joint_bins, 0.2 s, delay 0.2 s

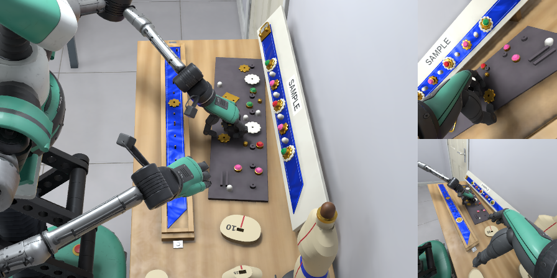R joints 74 97 -53 123 128 -61 -6, 391 -242 278, -21 37 -91, 80 60 6, 96, tips 15 -12 123, 21 106 124, 4 106 125, -13 107 122, -28 104 102. L joints 72 52 -85 108 36 -57 61, 538 151 10, 0 0 -100, -99 15 0, 28, tips 16 -17 107, 16 -77 107, 6 -44 74, -10 -41 66, -21 -39 59. Torso joints 206. Base. Camera 394 -1116 1305, 6 70 -71, 100 -6 2

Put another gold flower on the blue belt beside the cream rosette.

128 128 128 128 128 128 128 255 128 128 128 128 128 128 128 128 128 128 128 128 128 128 128 128 128 128 128 128 128 128 72 129 127 128 128 129 128 128 128 128 128 128 128 128 128 128 128 128 128 128
